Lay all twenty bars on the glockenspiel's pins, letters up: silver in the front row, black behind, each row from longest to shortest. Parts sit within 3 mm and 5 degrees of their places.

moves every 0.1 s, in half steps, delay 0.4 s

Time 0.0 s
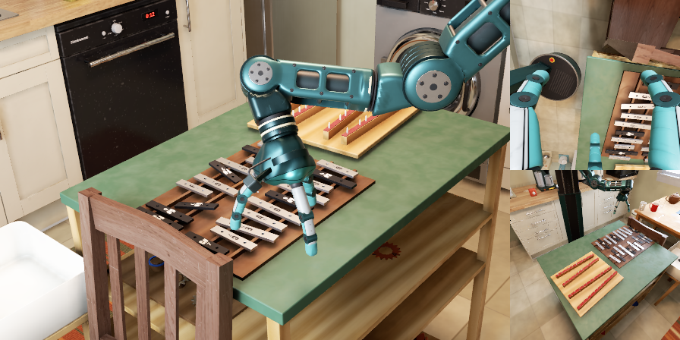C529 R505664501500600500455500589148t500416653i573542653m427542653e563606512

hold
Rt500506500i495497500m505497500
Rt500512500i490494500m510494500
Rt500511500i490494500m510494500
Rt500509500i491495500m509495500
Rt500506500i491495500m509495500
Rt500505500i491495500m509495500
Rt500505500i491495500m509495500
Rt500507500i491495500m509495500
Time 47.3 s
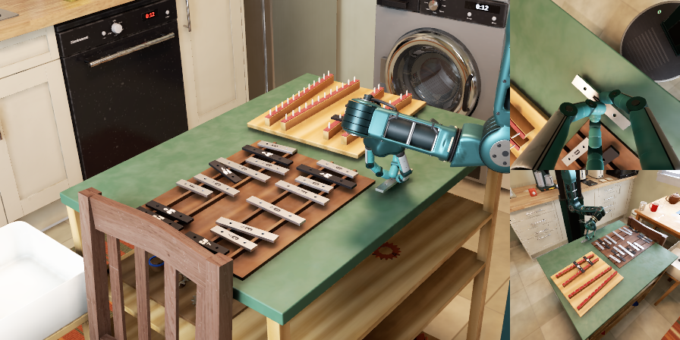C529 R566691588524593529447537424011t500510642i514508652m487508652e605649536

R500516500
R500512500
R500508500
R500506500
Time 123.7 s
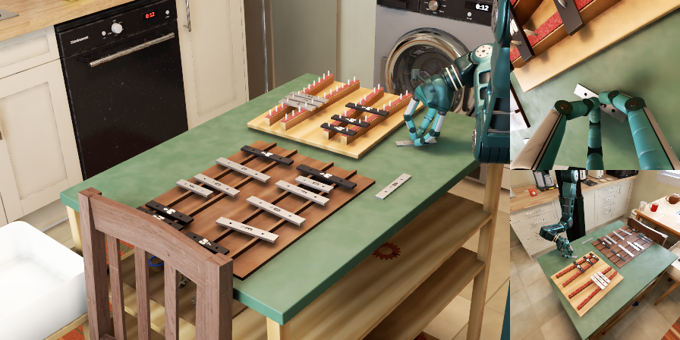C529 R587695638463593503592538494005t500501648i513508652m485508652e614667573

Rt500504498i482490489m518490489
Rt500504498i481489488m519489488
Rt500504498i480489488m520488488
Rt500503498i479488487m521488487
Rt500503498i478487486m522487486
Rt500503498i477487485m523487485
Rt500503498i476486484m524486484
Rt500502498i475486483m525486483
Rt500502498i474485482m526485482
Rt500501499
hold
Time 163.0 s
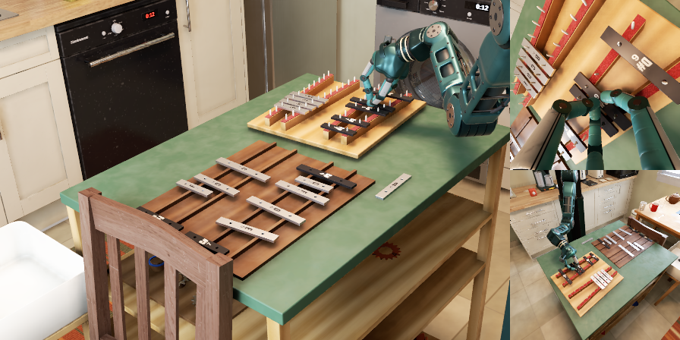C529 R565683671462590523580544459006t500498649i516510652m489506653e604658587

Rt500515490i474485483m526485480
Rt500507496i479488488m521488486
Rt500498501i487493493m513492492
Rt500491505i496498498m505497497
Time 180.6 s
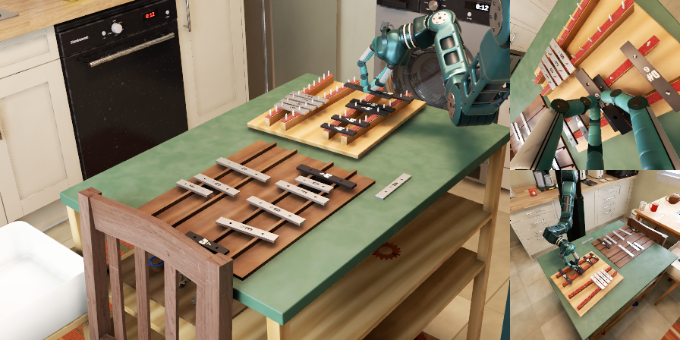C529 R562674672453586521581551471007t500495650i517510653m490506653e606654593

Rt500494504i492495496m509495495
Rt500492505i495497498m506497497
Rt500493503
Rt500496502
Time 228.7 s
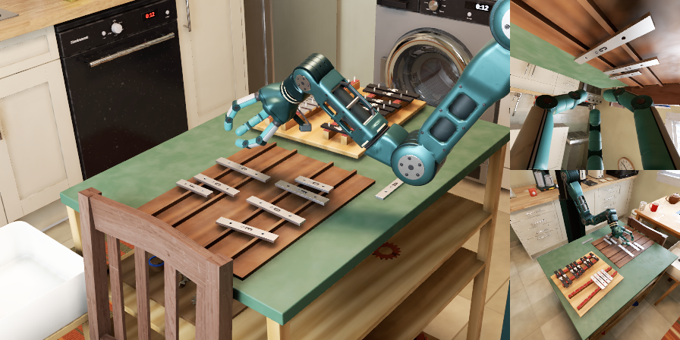C529 R481672604424565505475479405030t500477653i521512652m480512652e570665556

R437514457552442461500
R432522452544444467500
R440532456531454474500
R454538467519466482500
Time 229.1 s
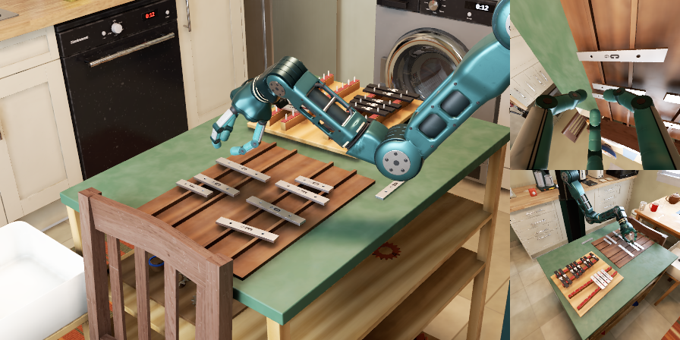C529 R474674598449585510518522404030t500477653i521512652m480512652e561660554

R472540480508478488500
R488534492504486493500
R497518497
hold
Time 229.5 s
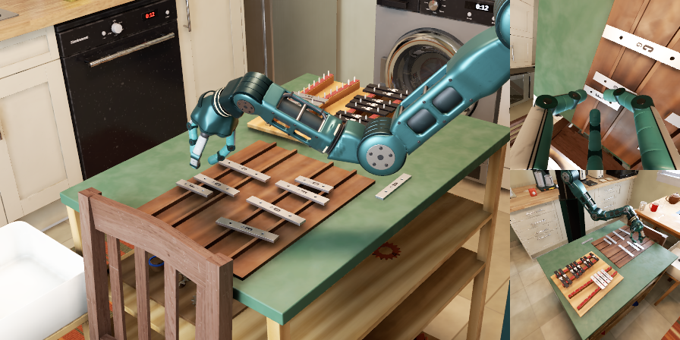C529 R461679589467592522561539431030t500477653i521512652m480512652e552655549

hold
hold
R500514500
R501524501497500500500
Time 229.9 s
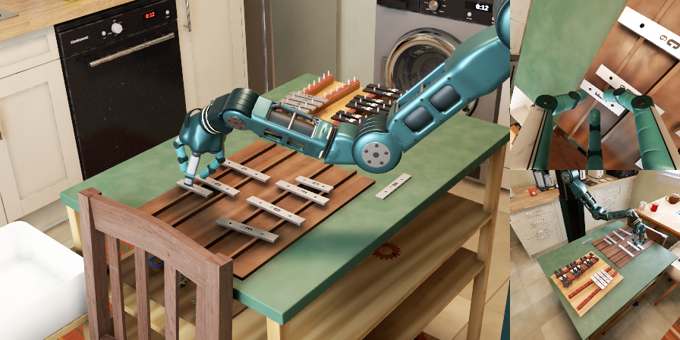C529 R457686586470593523571538441030t500477653i521512652m480512652e550653548

R503526500
R500518500
R500510500
hold
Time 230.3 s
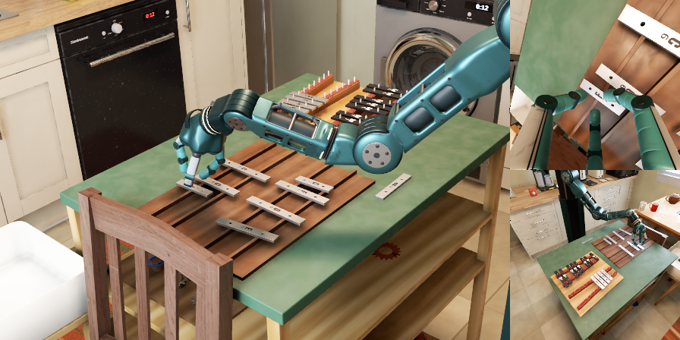C529 R457686586470593523571538441030t500477653i521512652m480512652e550653548

hold
Rt500506500i496498500m504498500
hold
Rt500506500i496497500m504498500
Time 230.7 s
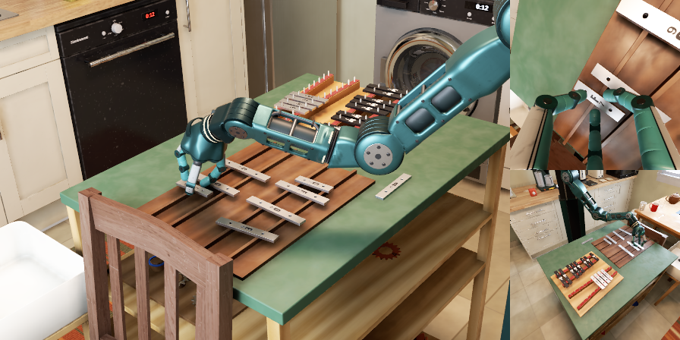C529 R457691586470593522571537440030t500477653i520512652m480512652e551654548

Rt500506500i495497500m504498500
Rt500506500m504498500
Rt500506500i495497500m504498500
Rt500506500i500500499m499500500
R500502500t500506500
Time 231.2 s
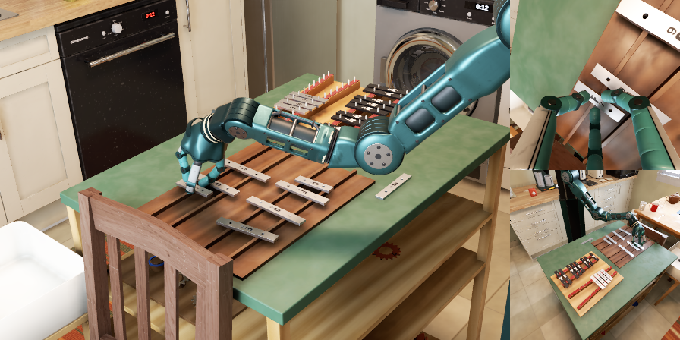C529 R457691586470593522571537440021t500482653i517510653m483510652e551654548

Rt500506500m499501500
Rt500504498i494496498m506496498
Rt500510493i484491492m517490491
Rt500516488i475486485m525486484
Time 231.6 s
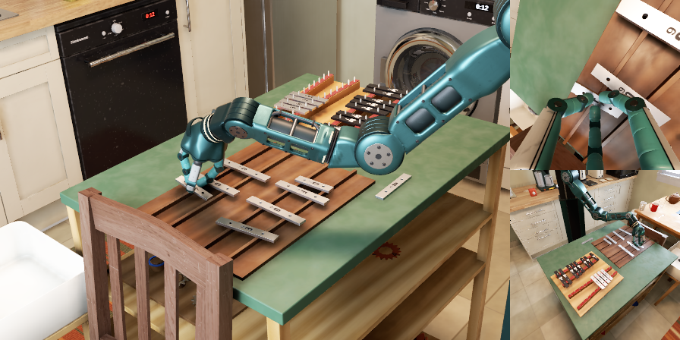C529 R457691586470593522571537440012t500489653i514508653m486508653e551654548

Rt500515489i473485482m526485482
Rt500509494
Rt500502499
Rt500499502
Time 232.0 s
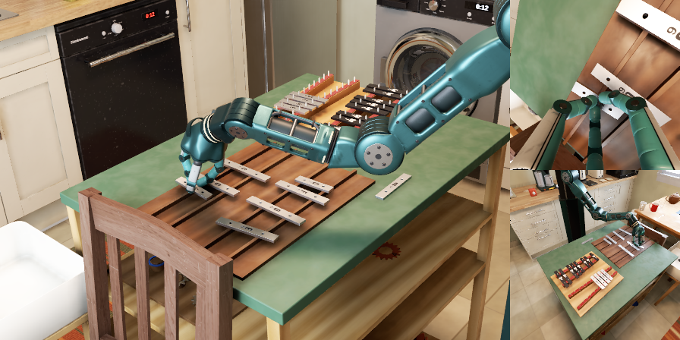C529 R457691586470593522571537440007t500497651i514508652m486508652e551654548

hold
R503492500501504499500
R507478501501508499500
R504478501500506500500
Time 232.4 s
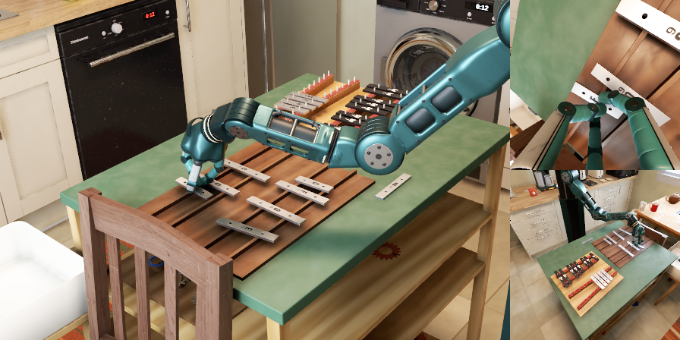C529 R458691586470593522571537440012t500511641i513508652m486508653e551654548

hold
hold
hold
R509490502500508500500
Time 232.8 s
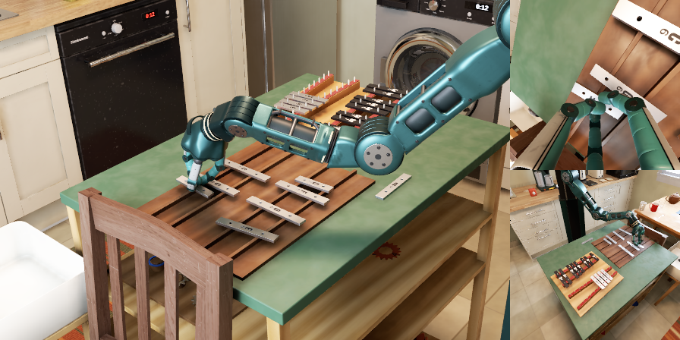C529 R458690586471593523570537439011t500510643i513507652m486508653e551654548

R520480507499518499500
R539482514497530494500
R558488520495542493500
R571492526494554495500
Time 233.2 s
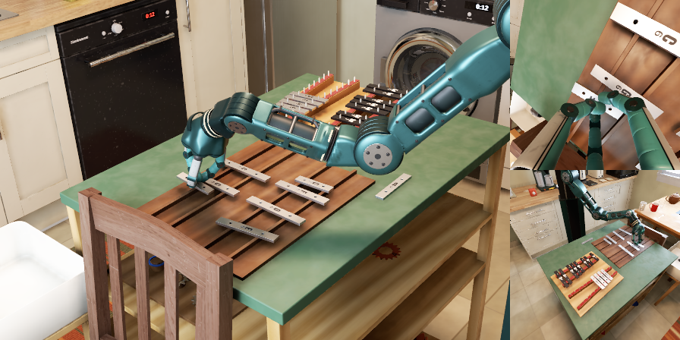C529 R459688586471593523569537438011t500510643i513507652m485508653e551654548

R578494530494564495500
R578494530496570496500
R577494529496572499500
R577498529499572499500
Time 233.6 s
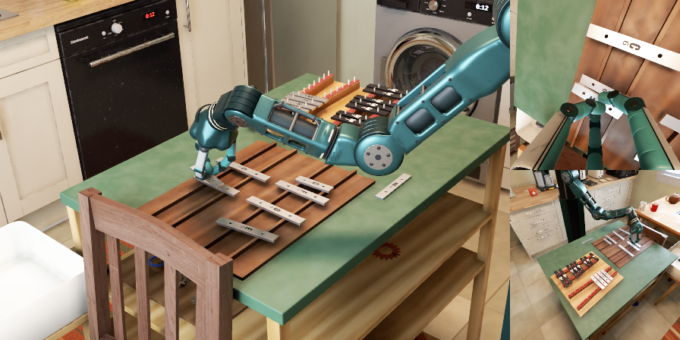C529 R467685589479594526555534424011t500510643i513507652m485508653e551654547

R578504530500572497500
R577508529500568497500
R572508530500562497500
R560514530501554496500
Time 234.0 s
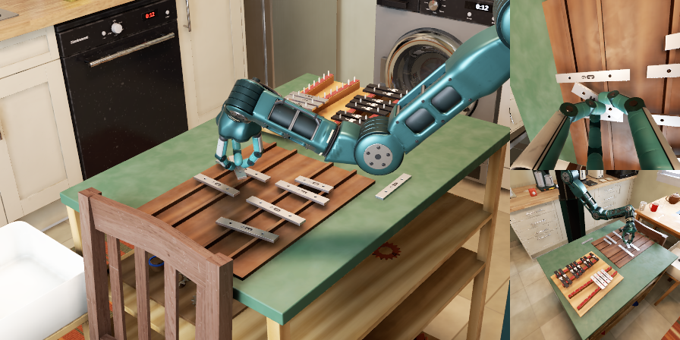C529 R482683594492595529518530406011t500510643i513507652m485508653e551654548

R545518527500544497500
R532522515499532499500
R520522502497520497500
R511514497
